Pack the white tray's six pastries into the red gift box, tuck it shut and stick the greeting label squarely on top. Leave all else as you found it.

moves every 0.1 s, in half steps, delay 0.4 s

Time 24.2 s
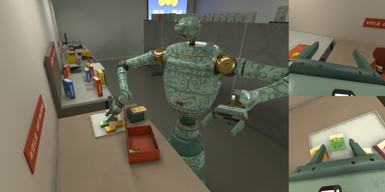C524 R430670530434573483475500597072e459590600 L567597390426523436439520577110e675567445

R490520498
R494514499500500500497
R496506501
hold
hold
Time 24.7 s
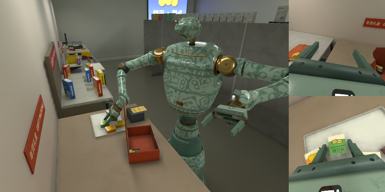C524 R426678529434573484476500597066e459594595 L567597390426523436439520577110e675567445

R500498500498500500497
R500498500498500500496
R500500502500500500497
hold
R500500500500500500497
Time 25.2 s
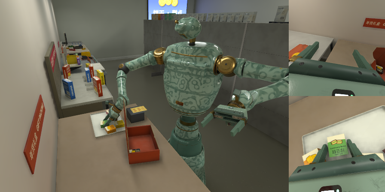C524 R425679529434573484476500597060e460595594 L567597390426523436439520577110e675567445

hold
R502498500500500500497
hold
hold
hold
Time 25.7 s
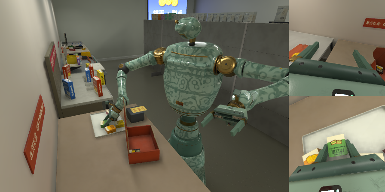C524 R425679529434573484476500597055e460595595 L567597390426523436439520577110e675567445

R500488500
R500474500
R508450501
R519434505
R544432511500502500500
R571444515e499480520
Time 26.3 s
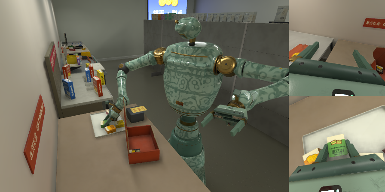C524 R426679529434573484476500597054e459594595 L567597390426523436439520577110e675567445

R592454516
R599462515500502500500
R603470512
R606476506500504500500
R609486497
